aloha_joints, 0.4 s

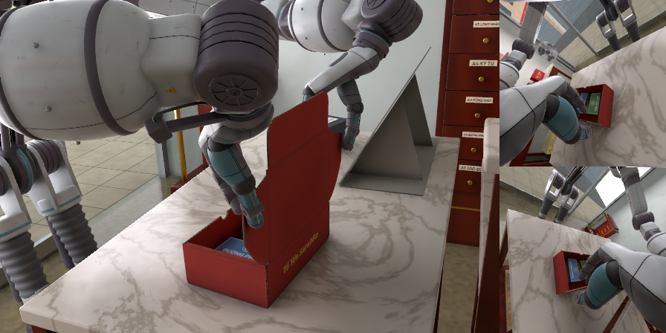R joints 83 37 -68 61 111 -98 -118, 772 -248 188, 17 18 -97, -73 68 0, 27, tips 22 34 154, 30 82 155, 6 81 155. L joints 83 20 -65 55 106 -97 -112, 788 52 187, 15 -20 -97, 79 61 -1, 31, tips 22 -32 153, 30 -83 154, 6 -84 154. Torso joints 551. Base. Camera 1080 -775 482, -46 81 -36, 88 48 -6
[1.453, 0.352, -1.129, 0.967, 1.842, -1.685, -1.962, 0.26, 0.022, -0.032, 0.153, 0.030, -0.083, 0.154, 0.006, -0.084, 0.154, 1.455, 0.646, -1.178, 1.058, 1.941, -1.703, -2.060, 0.23, 0.022, 0.034, 0.154, 0.030, 0.082, 0.155, 0.006, 0.081, 0.155, 0.551, 0.000, 0.000, 0.000]

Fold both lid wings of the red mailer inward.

[1.447, 0.358, -1.126, 0.980, 1.842, -1.677, -1.962, 0.17, 0.022, -0.037, 0.153, 0.030, -0.077, 0.154, 0.006, -0.077, 0.154, 1.454, 0.646, -1.178, 1.057, 1.940, -1.702, -2.061, 0.14, 0.022, 0.037, 0.153, 0.030, 0.074, 0.155, 0.006, 0.077, 0.155, 0.551, 0.000, 0.000, 0.000]
